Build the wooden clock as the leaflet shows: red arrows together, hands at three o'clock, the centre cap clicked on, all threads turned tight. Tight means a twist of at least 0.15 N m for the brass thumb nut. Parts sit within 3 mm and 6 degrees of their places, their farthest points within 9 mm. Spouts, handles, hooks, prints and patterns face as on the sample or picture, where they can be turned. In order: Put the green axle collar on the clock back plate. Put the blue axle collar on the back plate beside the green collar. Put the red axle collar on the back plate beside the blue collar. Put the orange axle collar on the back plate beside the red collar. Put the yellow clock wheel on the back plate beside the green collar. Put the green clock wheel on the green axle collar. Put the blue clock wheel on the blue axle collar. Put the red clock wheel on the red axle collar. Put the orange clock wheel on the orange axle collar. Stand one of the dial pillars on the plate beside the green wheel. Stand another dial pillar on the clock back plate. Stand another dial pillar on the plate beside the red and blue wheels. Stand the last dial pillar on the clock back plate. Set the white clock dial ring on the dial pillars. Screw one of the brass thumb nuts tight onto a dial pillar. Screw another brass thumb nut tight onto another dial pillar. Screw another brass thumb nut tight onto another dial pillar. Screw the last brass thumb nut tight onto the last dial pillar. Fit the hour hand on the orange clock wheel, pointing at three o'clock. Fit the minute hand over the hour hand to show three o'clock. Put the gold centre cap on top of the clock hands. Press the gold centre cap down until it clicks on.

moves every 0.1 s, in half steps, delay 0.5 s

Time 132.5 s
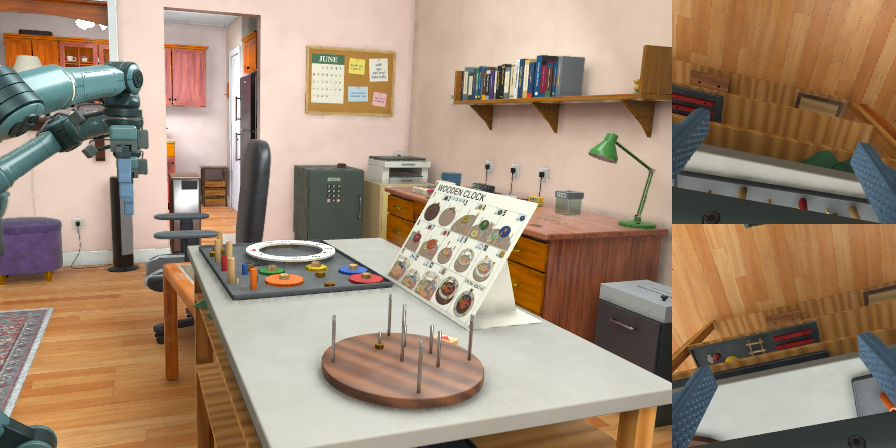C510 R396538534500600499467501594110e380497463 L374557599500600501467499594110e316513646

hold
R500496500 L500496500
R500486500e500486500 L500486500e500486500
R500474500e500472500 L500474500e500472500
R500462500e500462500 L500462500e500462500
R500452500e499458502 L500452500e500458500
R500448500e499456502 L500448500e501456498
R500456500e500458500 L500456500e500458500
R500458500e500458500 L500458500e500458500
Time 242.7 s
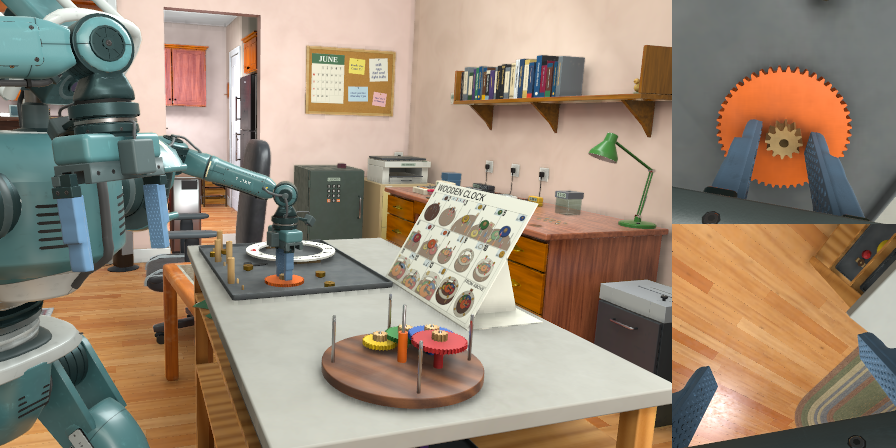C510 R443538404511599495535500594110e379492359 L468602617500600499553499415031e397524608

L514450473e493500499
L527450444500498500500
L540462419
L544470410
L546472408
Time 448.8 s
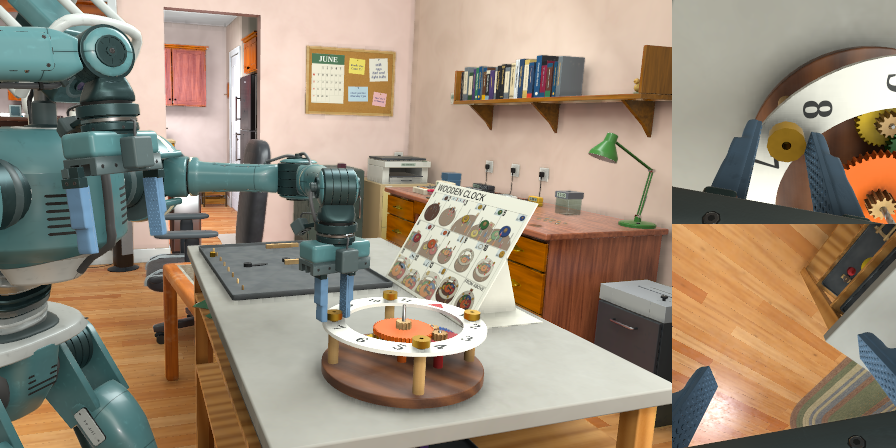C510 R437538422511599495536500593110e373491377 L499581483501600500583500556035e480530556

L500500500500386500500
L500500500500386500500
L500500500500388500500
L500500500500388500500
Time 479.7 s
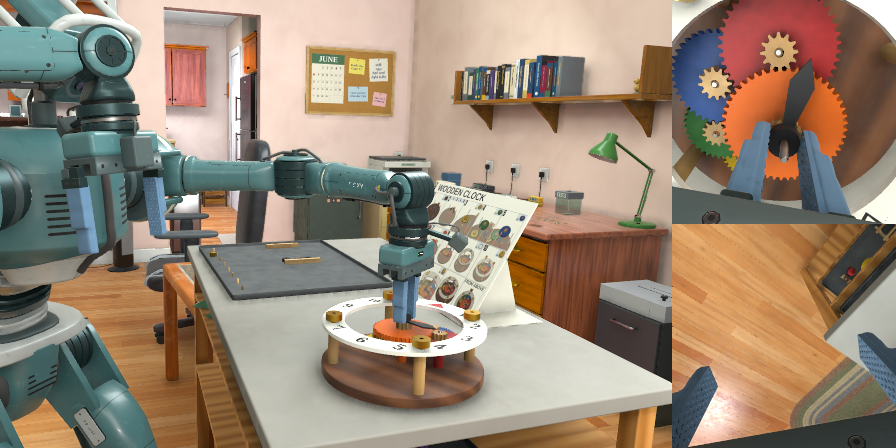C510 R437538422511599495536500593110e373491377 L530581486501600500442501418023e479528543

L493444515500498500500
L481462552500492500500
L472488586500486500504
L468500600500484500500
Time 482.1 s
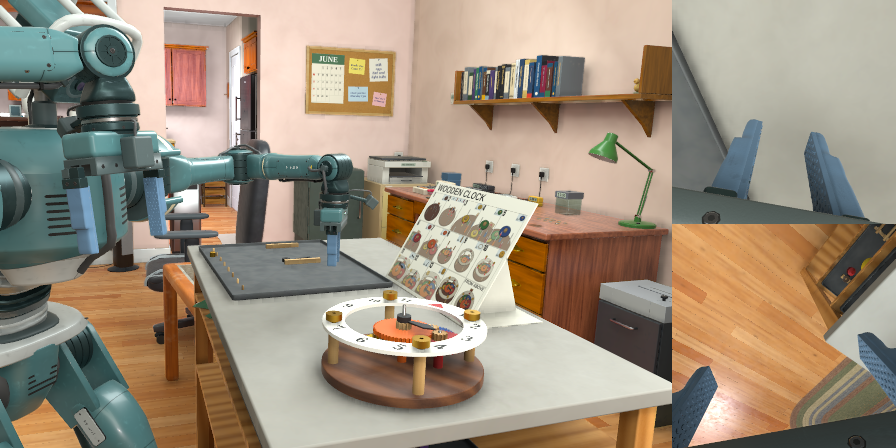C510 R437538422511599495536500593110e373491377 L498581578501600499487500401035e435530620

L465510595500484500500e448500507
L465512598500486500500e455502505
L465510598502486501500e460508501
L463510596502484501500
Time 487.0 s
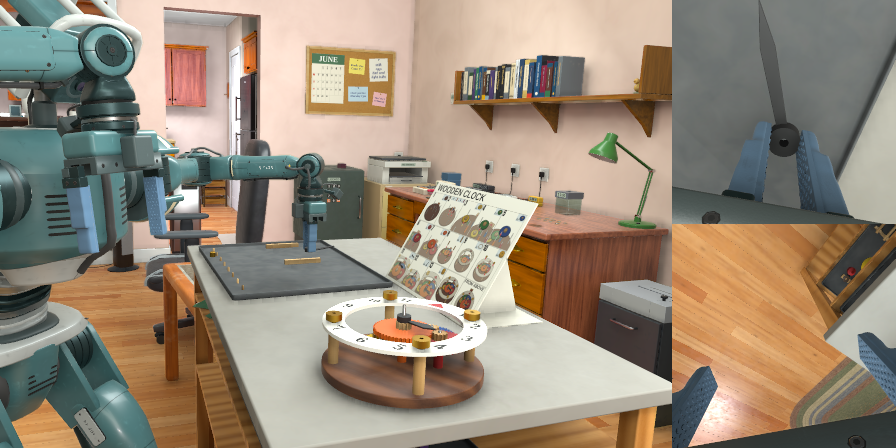C510 R437538422511599495535500593110e373491377 L484583617501600501541500409021e410533627

L535488400500498500500
L535490402
L534490404497498500500
L535488402e573488451
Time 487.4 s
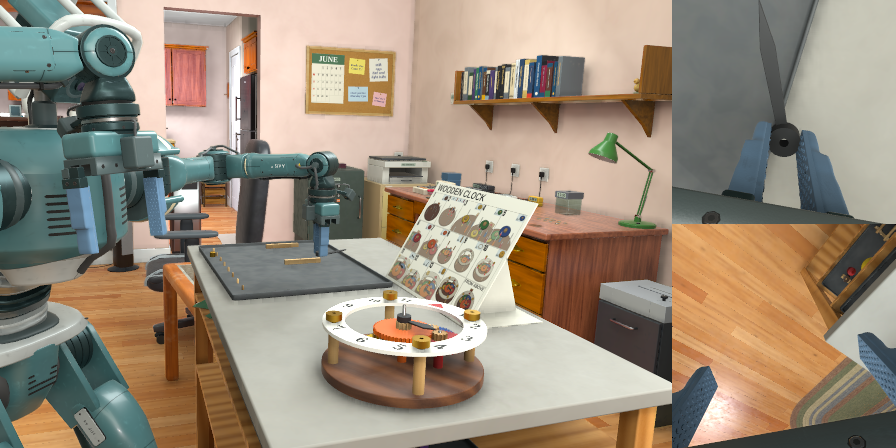C510 R437538422511599495536500593110e373491377 L492580595501600500542500409021e423531625

L536488401500498500500e571482447
L536490401e572486440
L536490401500498500500
L532490403498498499500
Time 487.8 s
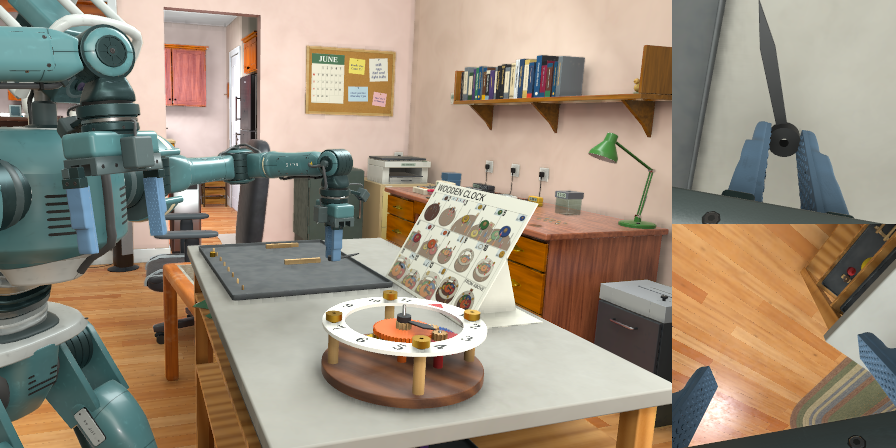C510 R437538422511599495536500593110e373491377 L499578573501600501543500410021e439530618

L533490401498498499500
L535492402
L535492402500498500500
L533492401
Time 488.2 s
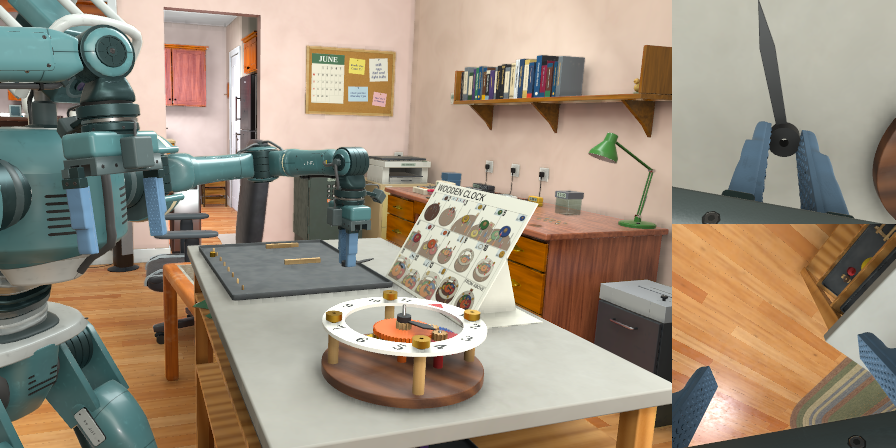C510 R437538422511599495536501593110e373491377 L507575551500600500545500411021e456527606

L533492401500498497500
L533492401
L535492402498498499500
L534496404500498500500
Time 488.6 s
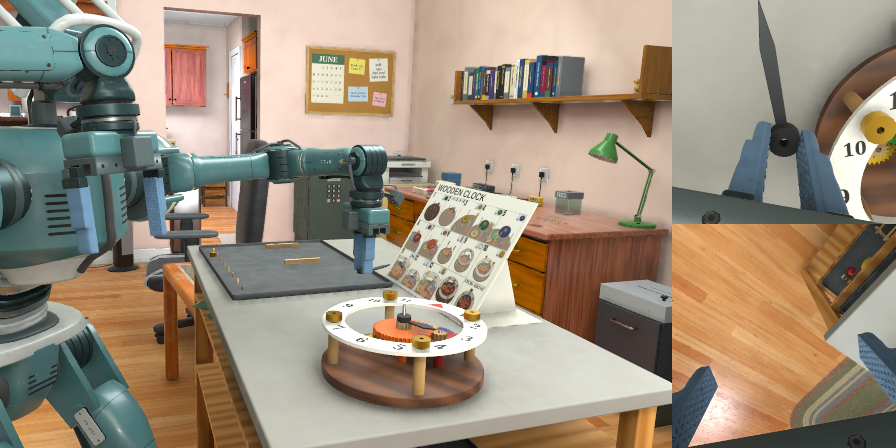C510 R437538422511599495536501593110e373491377 L514573530500600500546500411021e469525589

L530500411500498500500
L523504434
L517506457500498497500
L509504479
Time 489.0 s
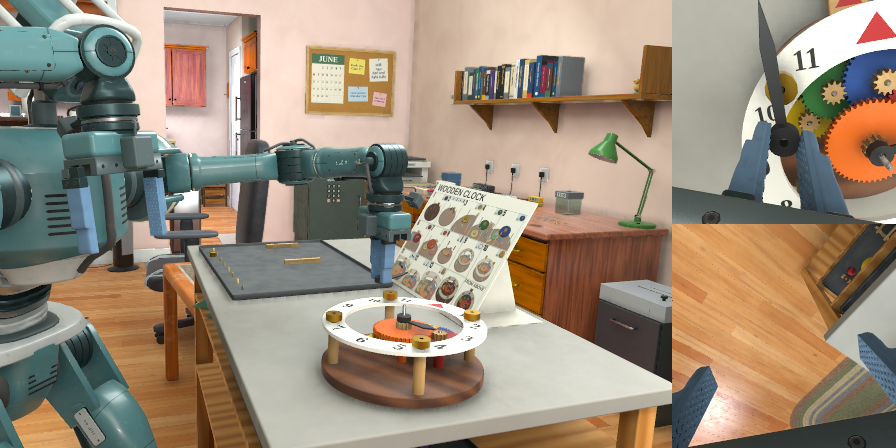C510 R437538422511599495536501593110e373491377 L522571508501600500547500412021e477524568

hold
hold
hold
hold
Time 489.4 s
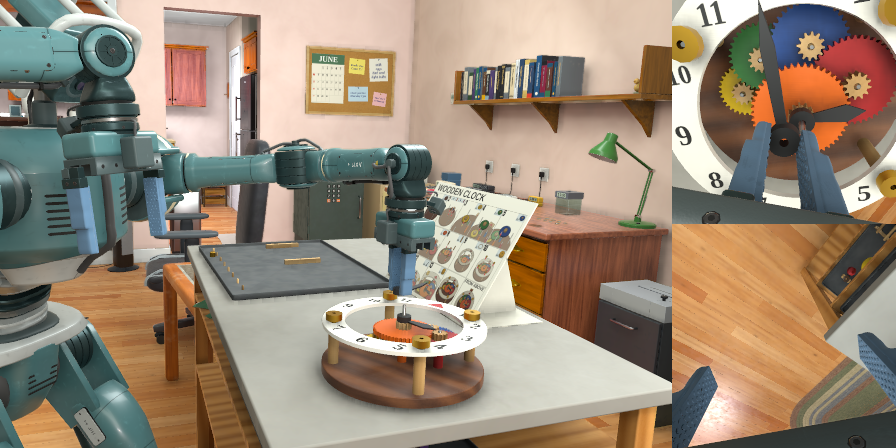C510 R437538422511599495536500593110e373491377 L528571489500600500549500413021e479523546

L500504500
L502510501500502500500
L500512503
L500512503
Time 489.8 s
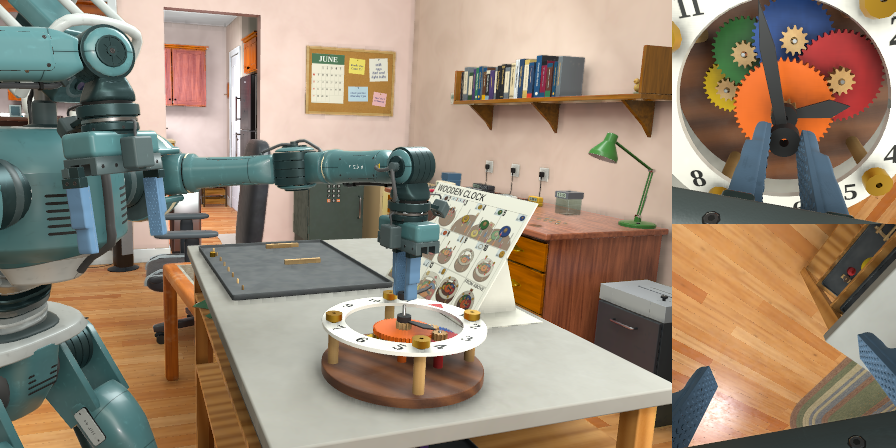C510 R437538422511599495535500593110e373491377 L529571486501600500549500413021e479524542

L500512500
L500512500
L500512500
L500512500
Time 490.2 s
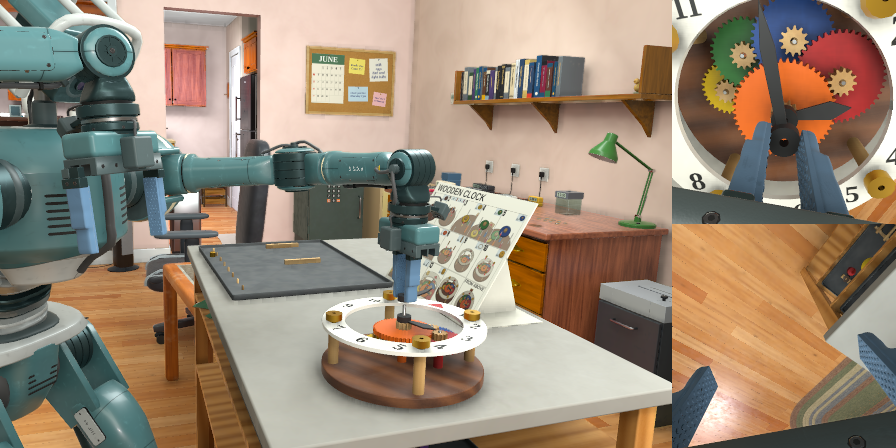C510 R437538422511599495536500593110e373491377 L529572486501600500549500413021e479524542

L500510500
L500510500
L500510500
L500512500
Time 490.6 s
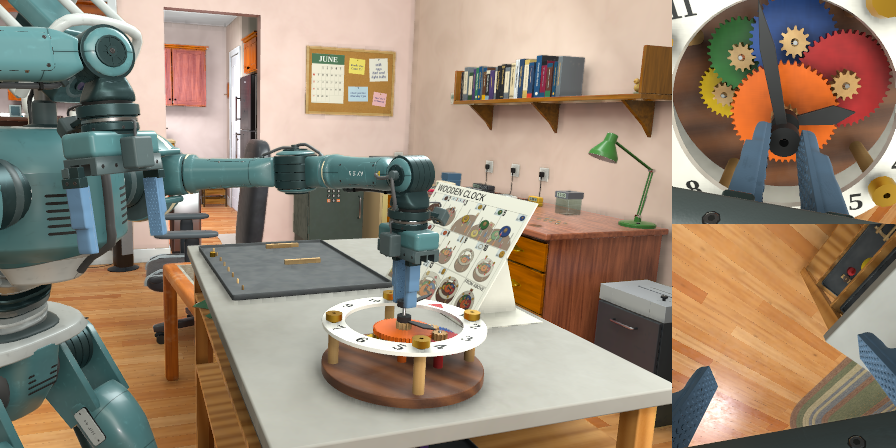C510 R437538422511599495536500593110e373491377 L529575487501600500548500413021e479525543

L500510500
hold
hold
hold
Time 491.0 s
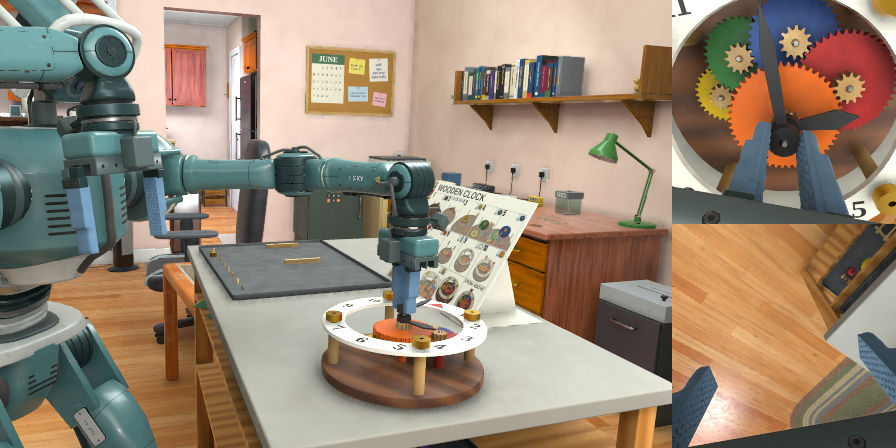C510 R437538422511599495536500593110e373491377 L529577487501600500549500413021e479526543

L500502500500500500510
hold
hold
hold
L500496500
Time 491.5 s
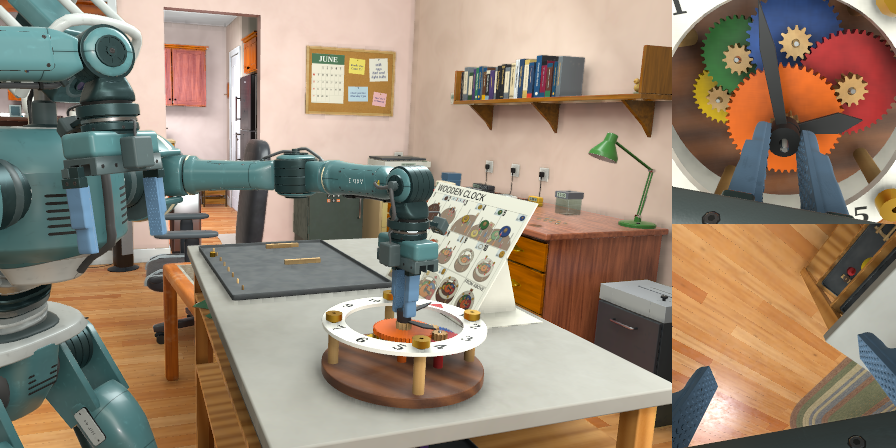C510 R437538422511599495536500593110e373491377 L529579486501600500549499413021e479527543

L499474504
L498448512
L489454542500502500497
L476476578
L471494597e491492613
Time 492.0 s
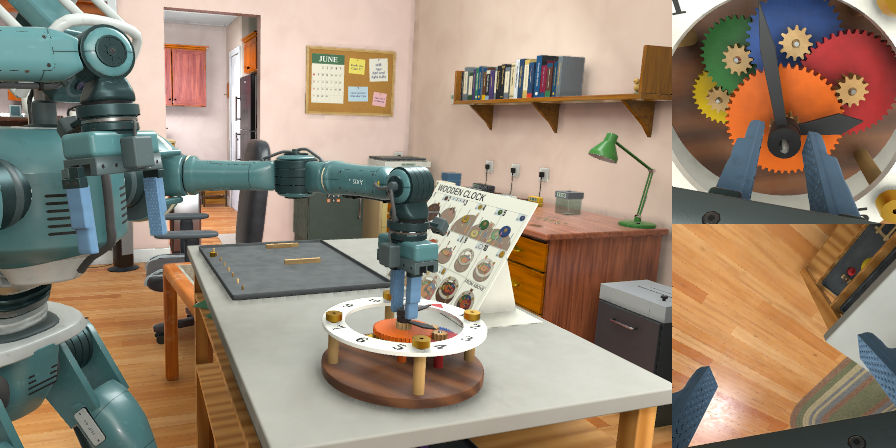C510 R437538422511599495536500593110e373491377 L529579487501600500549499413031e479527543

L468500600500502500500
L468506597
L468508597
L463510596
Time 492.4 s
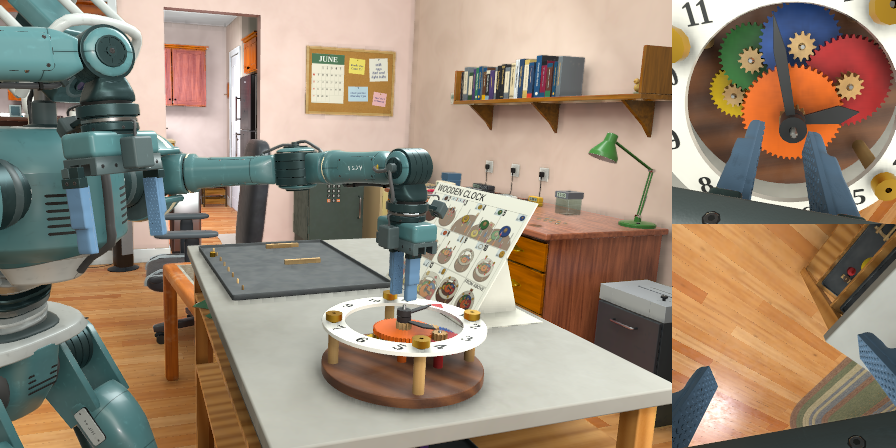C510 R437538422511599496536500593110e373491377 L528571491501600500548500412028e479524548

L458510594500502503500
L452510592
L450510591500502500500
L449508589500502500500
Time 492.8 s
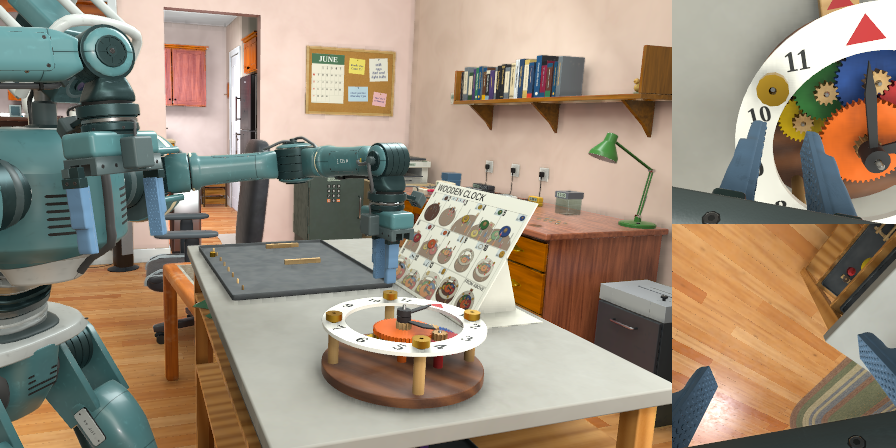C510 R437538422511599495535500593110e373491377 L521571512502600500547499412028e476523573

L447508588502502501500
L445510587
L445510587
L445510587500502500500
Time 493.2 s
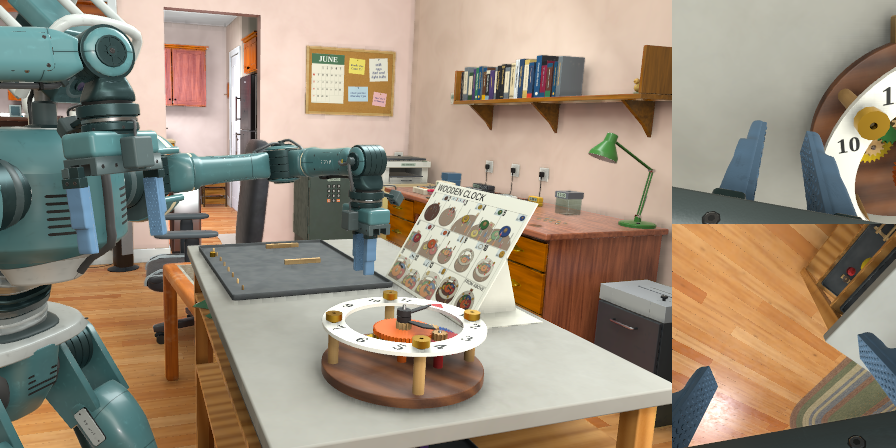C510 R437538422511599496536500593110e373491377 L512573533501600500546500411028e466526593

L443510587
L441508586500502503500
L441508586
L442510584502502501500e402512529
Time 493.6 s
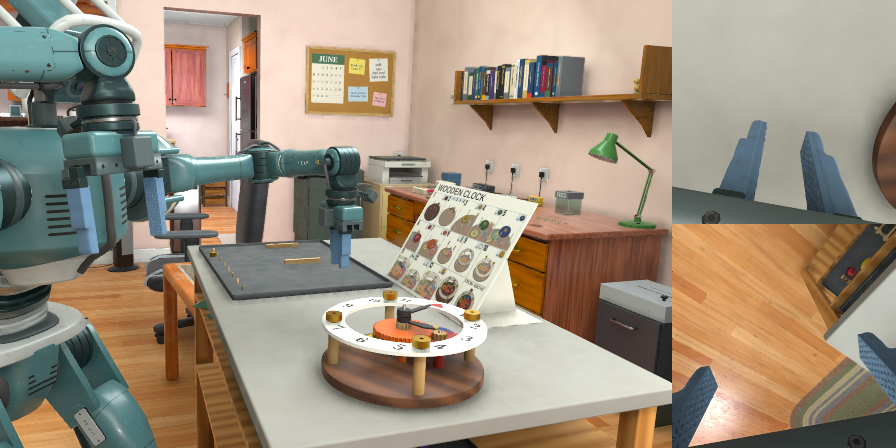C510 R437538422511599496536500593110e373491377 L500575553501600500545500411028e451528610

L442510584e403516522
L442510584e403514515
L442508584500502500500e404510508
L439510585e405512500
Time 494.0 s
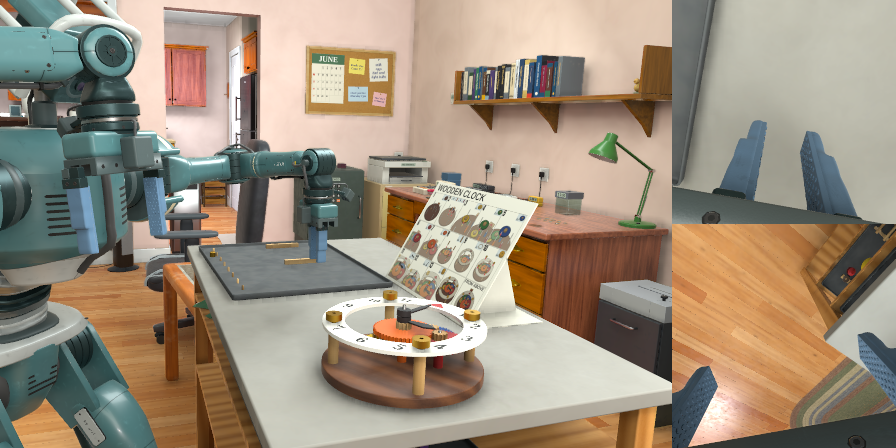C510 R437538422511599495536500593110e373491377 L488578572501600500544499410028e431530622

L438510584e407512494
L441508583502502501500e416510489
L439508585
L439510585
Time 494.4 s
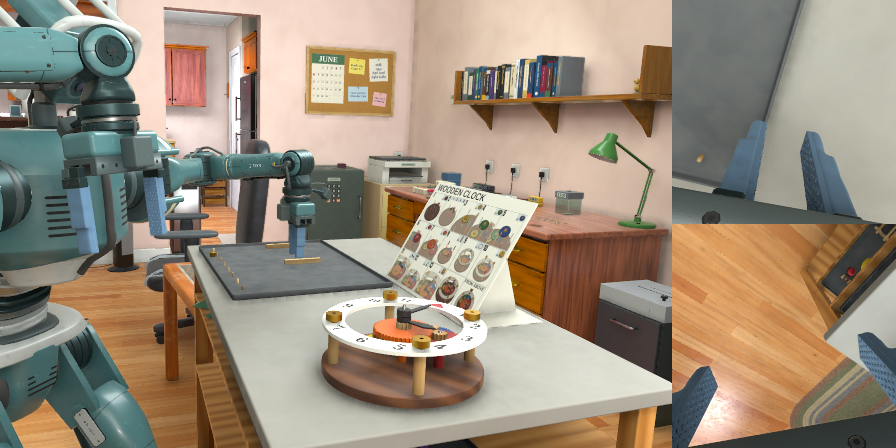C510 R437538422511599495535500594110e373492377 L475580591501600500543500410028e409533627

L438510584499502502500e435504481
L439508582e444508480
L438508584e449506480
L439508582e458500482
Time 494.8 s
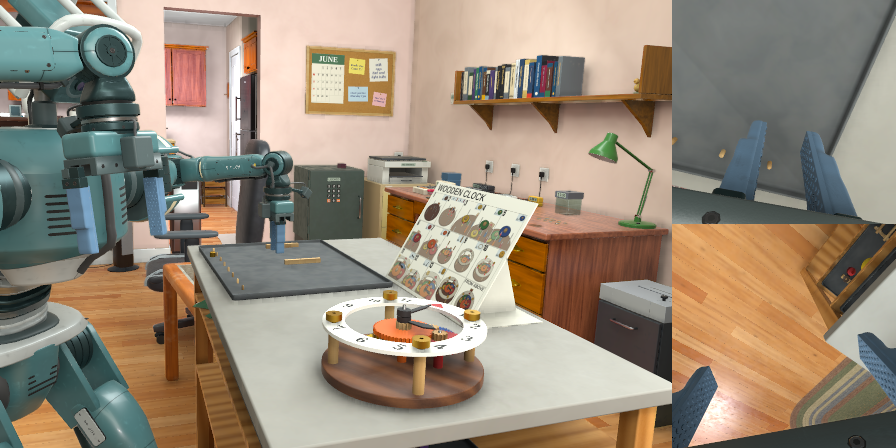C510 R437538422511599495536500593110e373491377 L462582609501600500542500409028e389536626

L439510582502502501500e464496484
L439510582e468498485
L439508582500502500500e480502489
L440508580
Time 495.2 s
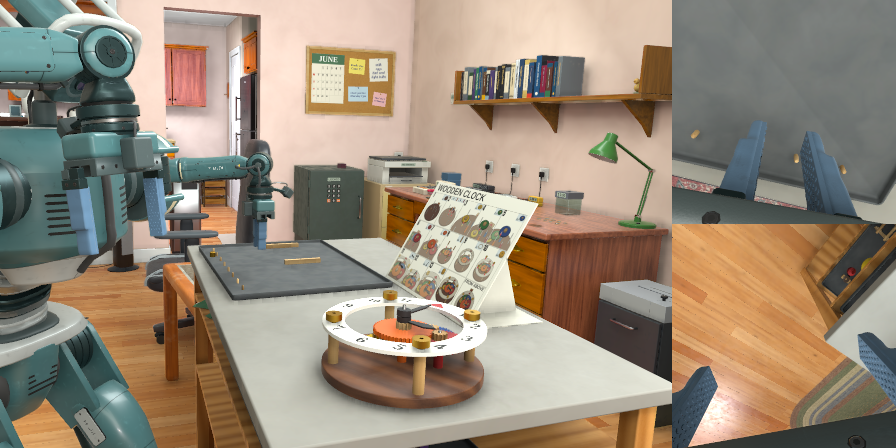C510 R437538422511599495536500593110e373491377 L449584628501600499541499409028e374537622

L438510581502502501500
L438510581
L438510581500502500500e504504501
L440510580
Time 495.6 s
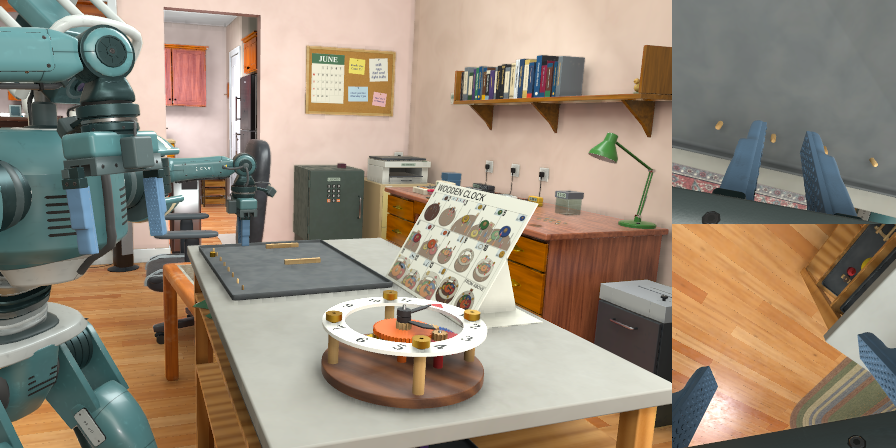C510 R437538422511599495535500593110e373492377 L436586646500600500540500408028e366536618

L444508576
L456506557503502500500
L471504539
L487502520
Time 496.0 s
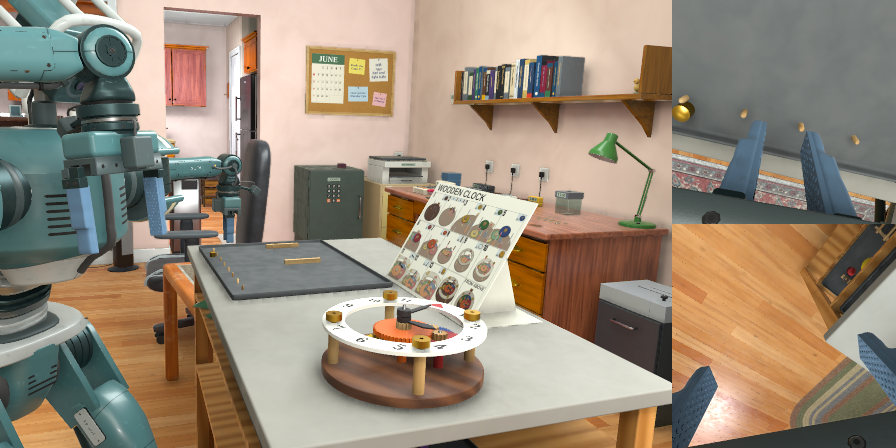C510 R437538422511599495536500593110e373491377 L422588665500600500539500408028e364535617

L497500507
hold
hold
hold
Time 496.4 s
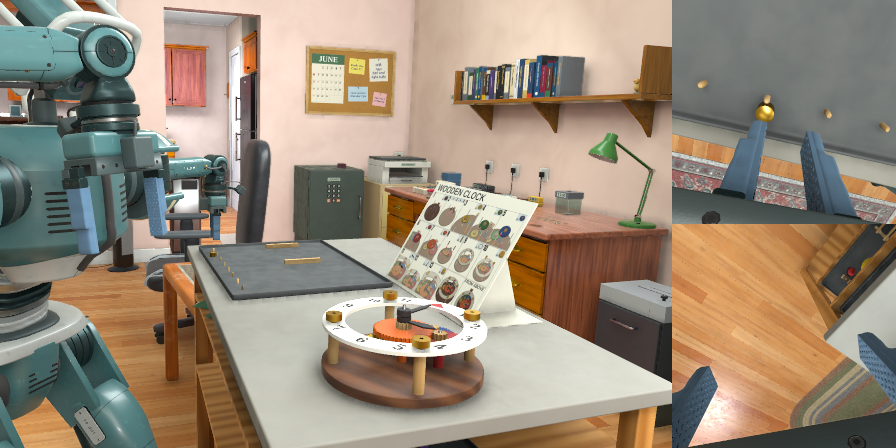C510 R437538422511599495536500593110e373491377 L410590681501600499538499407028e367535619

L500522500
L500544500
L500552500
L500548500
L500536500
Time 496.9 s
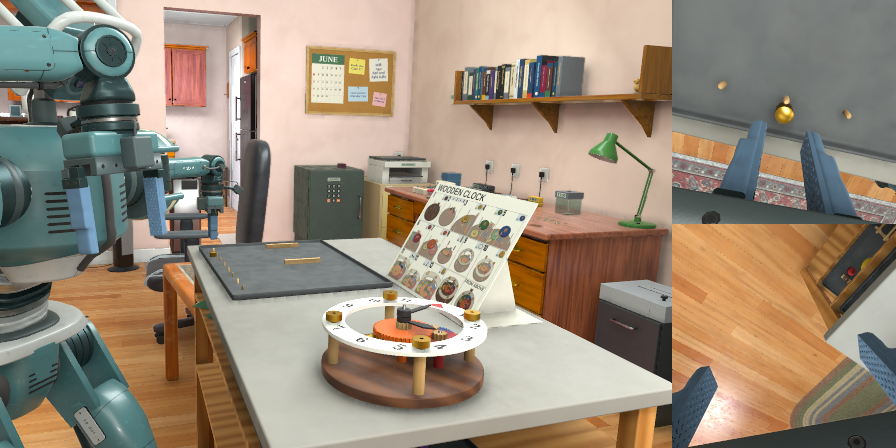C510 R437538422511599495536500593110e373491377 L408591683501600500537500407028e368535619

L501524498
L501512498
L500504500
hold
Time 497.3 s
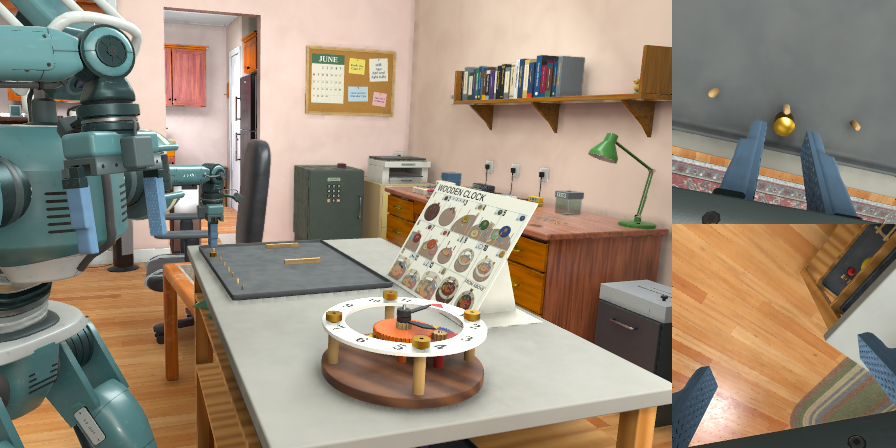C510 R437538422511599495535500593110e373491377 L409598683501600500538500407028e369538619

L500500500500500500472
hold
hold
hold
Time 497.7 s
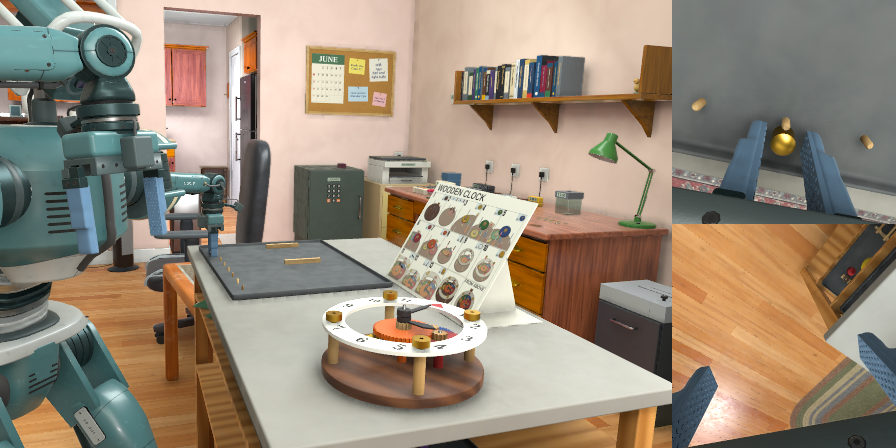C510 R437538422511599495536500593110e373491377 L409604683501600500537500407028e369541619

hold
hold
L500466500
L505436497e493476499
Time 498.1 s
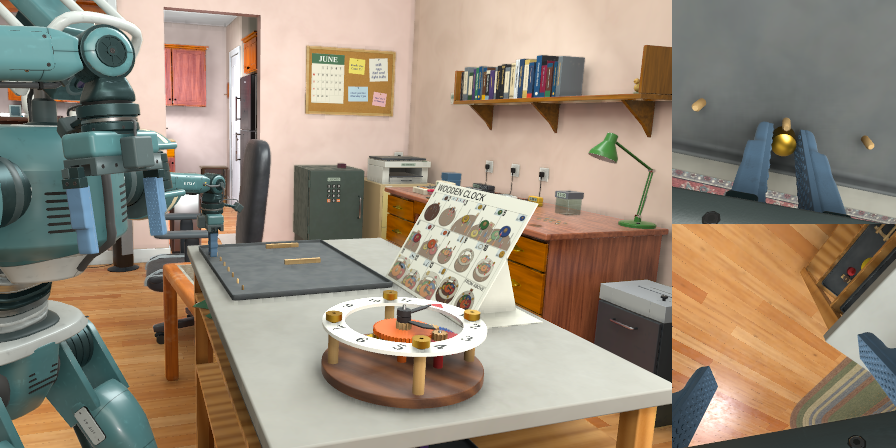C510 R437538422511599495536500593110e373491377 L409604683501600500537500407017e369541619

L527436470
L549452442
L560466428
L566476422e491498495
L564482421e500506500
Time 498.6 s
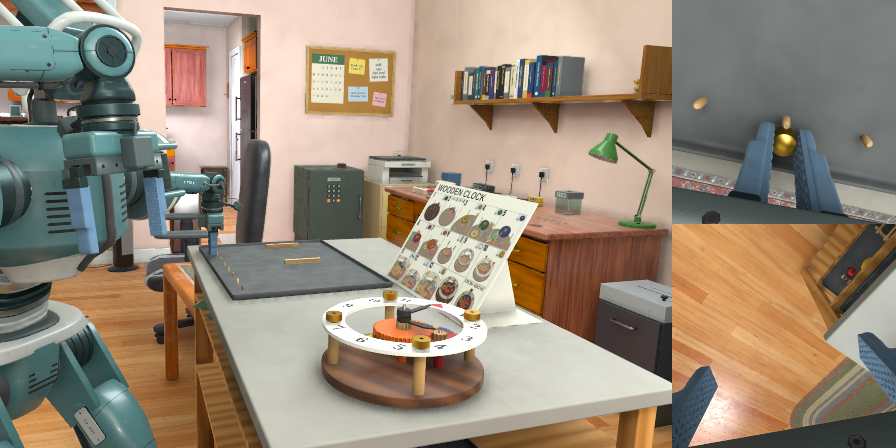C510 R437538422511599495536501593110e373491377 L409602683501600500538500407017e369539619

L566484422
L567486420
L567488420
L568490421e526502513
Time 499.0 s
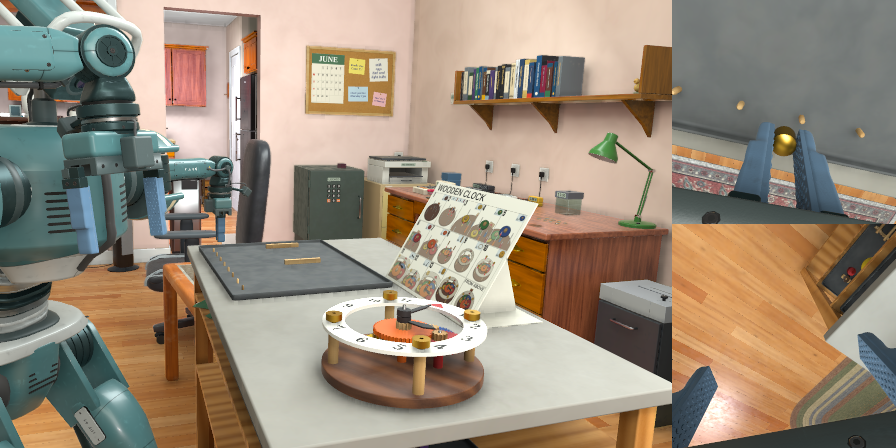C510 R437538422511599495536500593110e373491377 L418590672501600501537501407017e365535618

L568492421e532506515
L568492419498498499500e540504517
L565490419e545500518
L565490419e556498520
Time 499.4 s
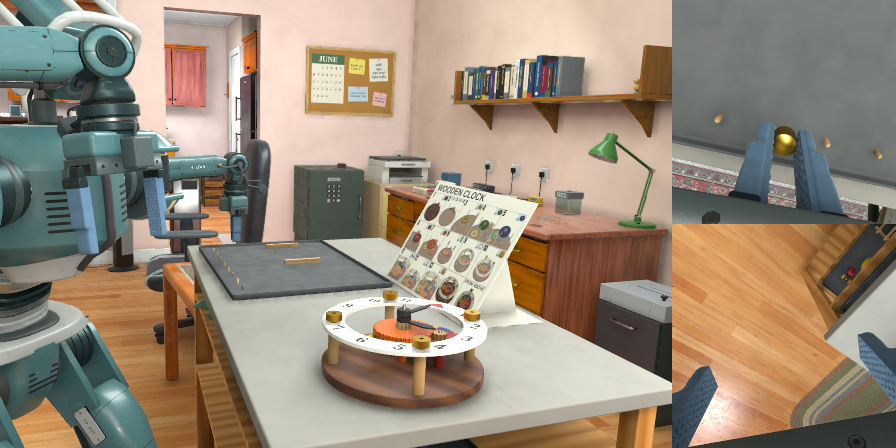C510 R437538422511599495536500593110e373491377 L432586655501600501538500407017e365535618

L565490419e559498519
L564490418e563496517
L562492416e570494515
L562492414e577492513
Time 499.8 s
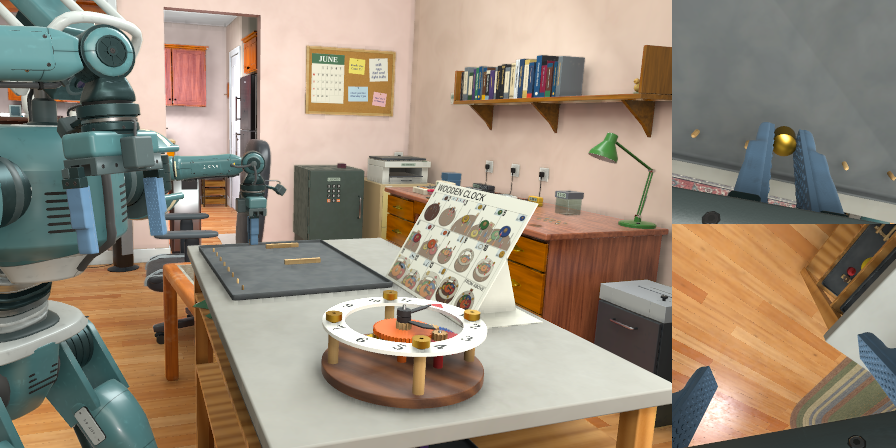C510 R437538422511599495535500593110e373490377 L446584637501600500538500408017e372535621

L562490414e586496508
L559490414500498500500
L557490413
L556492411
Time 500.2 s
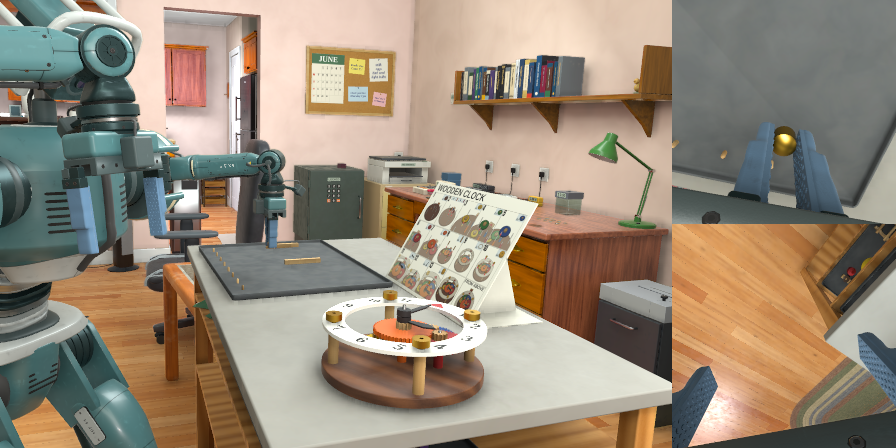C510 R437538422511599495536500593110e373491377 L460582619501600500538500408017e385534626

L557490410
L556490409
L553490409
L553490409
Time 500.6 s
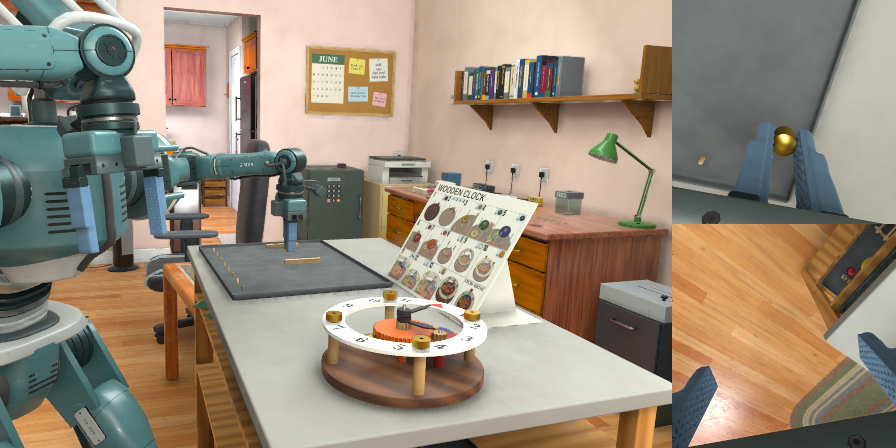C510 R437538422511599495535500593110e373491377 L473579600501600500539500408017e404533627

L551490408
L548490408
L547490407e582488443
L547490407498498499500e579486437
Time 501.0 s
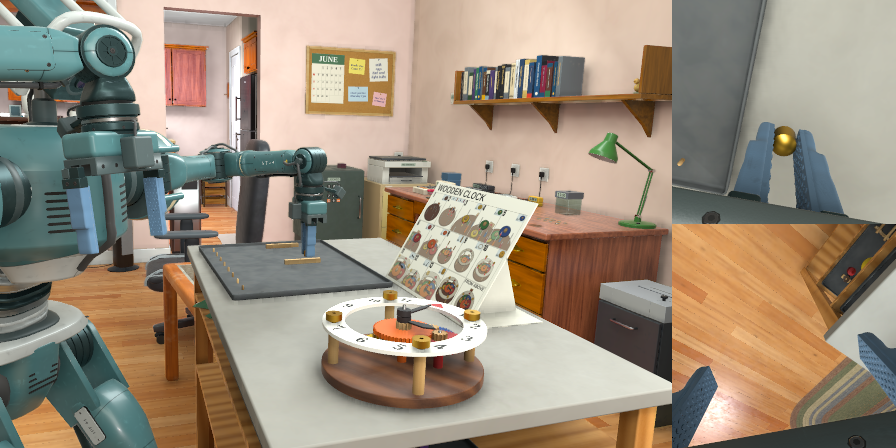C510 R437538422511599495536500593110e373491377 L485577580500600500539500408017e425530624

L545490405e572486432
L544492407e567484426
L542490406e561488424
L544490404
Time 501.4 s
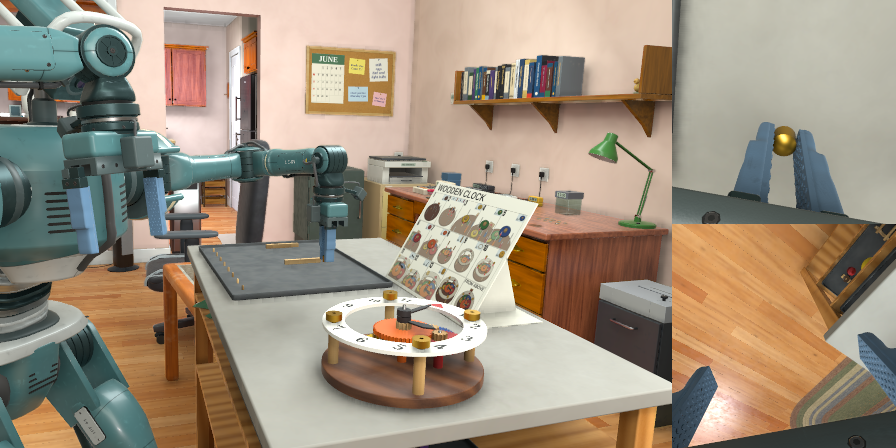C510 R437538422511599495536501593110e373491377 L496575560500600500539500408017e445528614

L542492406
L542492406
L541492405
L542494406
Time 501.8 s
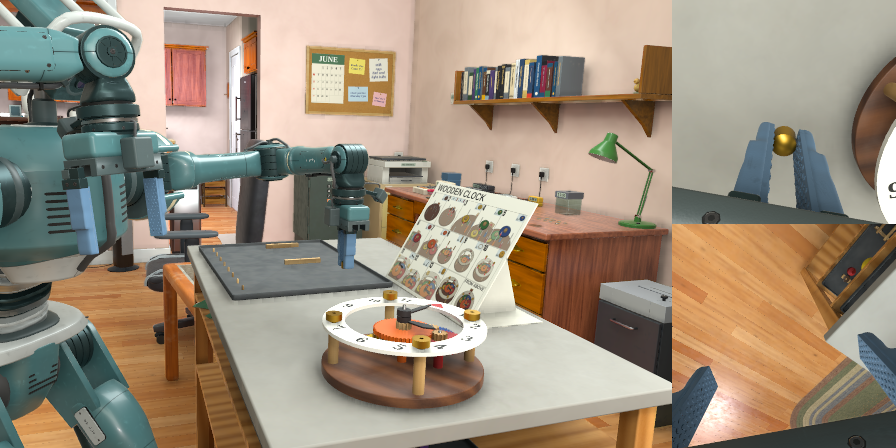C510 R437538422511599495536501593110e373491377 L506573539500600500540500408017e462525599

L542496406
L540498409
L538502415500498500500
L531508435
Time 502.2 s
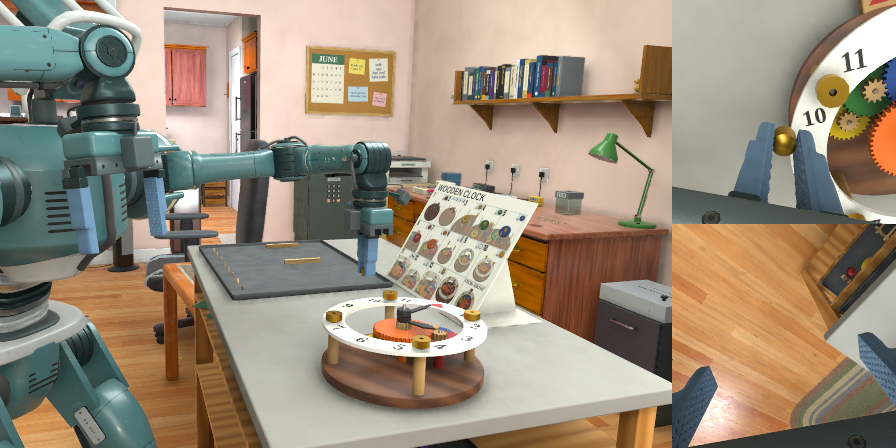C510 R437538422511599495536501593110e373491377 L516571518500600500540500408017e474523580

L521510458
L509508482
hold
L502500501
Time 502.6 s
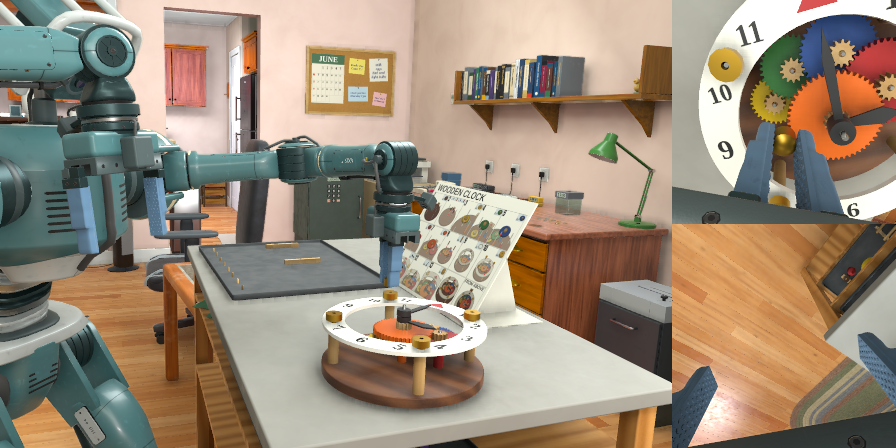C510 R437538422511599495536501593110e373491377 L525570497500600500540500408017e479522556

hold
hold
hold
L500504500
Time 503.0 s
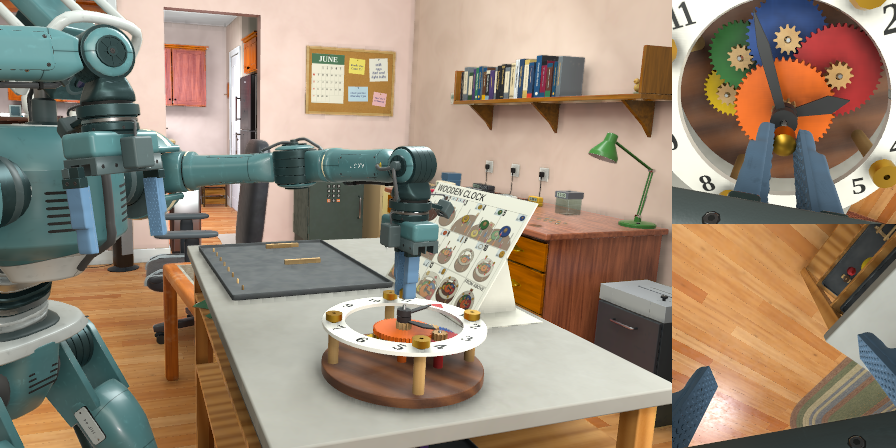C510 R437538422511599495536500593110e373491377 L529571486500600500541500409017e479523542

L500510500
L500512500501500498500
L500512500
L499512502
L499512502
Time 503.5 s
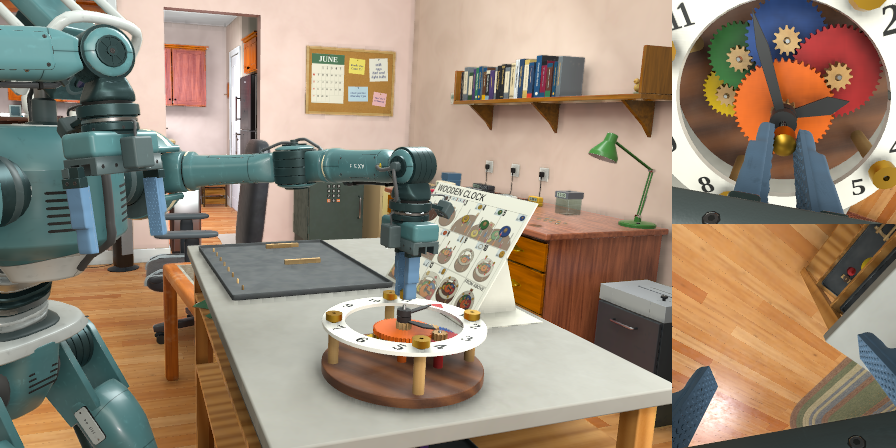C510 R437538422511599495536500593110e373491377 L530571486501600500541500409017e479523542

L500510500
L500510500
L500508500
hold
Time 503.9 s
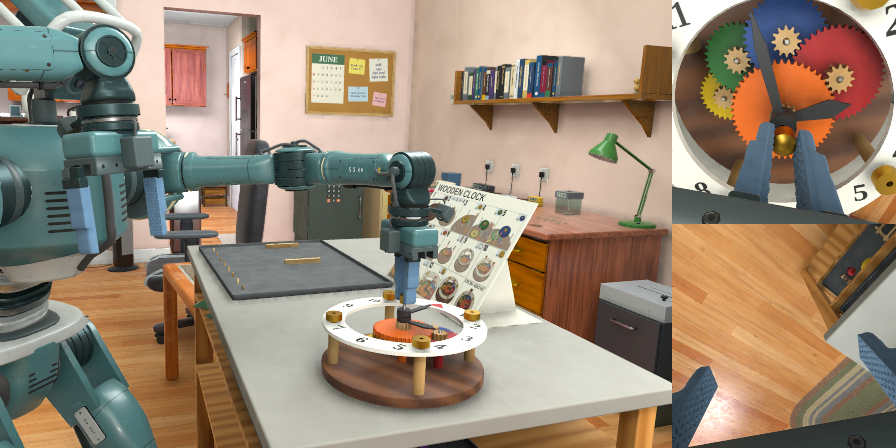C510 R437538422511599495536500593110e373491377 L530573486501600500541500409017e479524542

L500500500
hold
hold
hold
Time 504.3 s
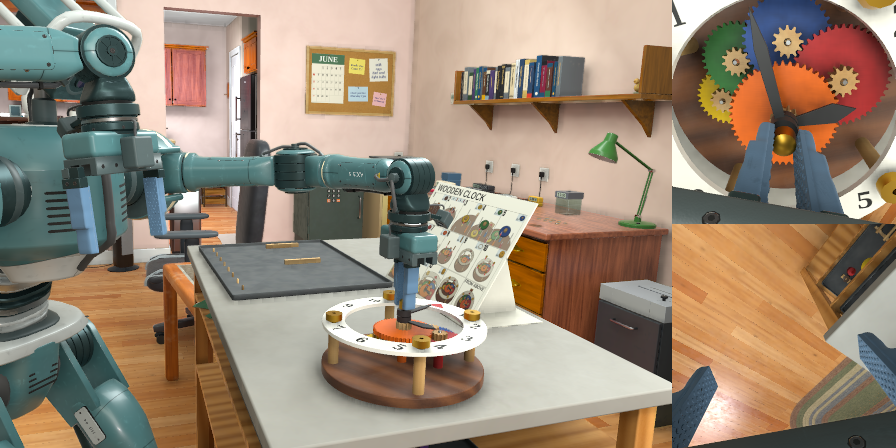C510 R437538422511599495536500593110e373491377 L529576486501600500541500409017e479525543

hold
hold
L500500500500500500510
L502500501500500500508
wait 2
L498494499
L498482499
L500478500
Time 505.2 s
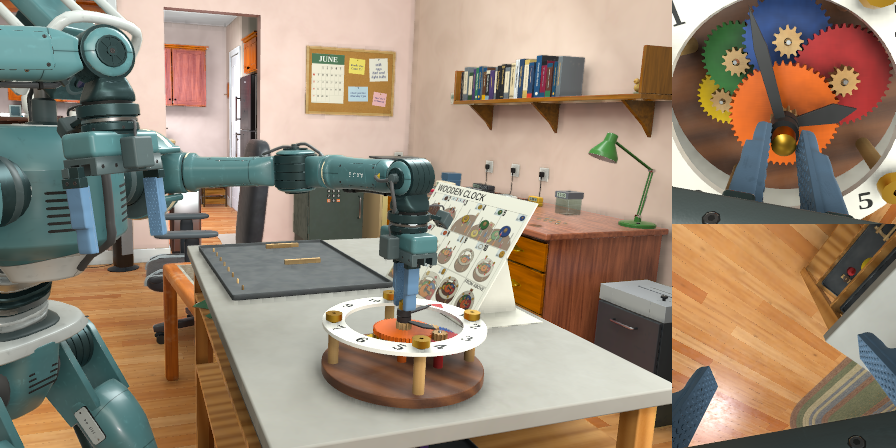C510 R437538422511599495536500593110e373491377 L529576486501600500541500409025e479525543

L500482500499500502500
L500488500
hold
hold
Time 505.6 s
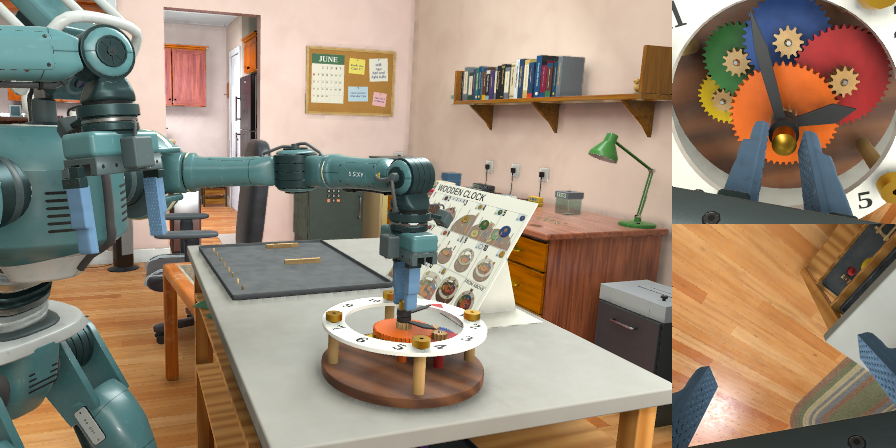C510 R437538422511599495536500593110e373491377 L529575487501600500541500409025e479525543

L501500498500500500475
hold
hold
hold
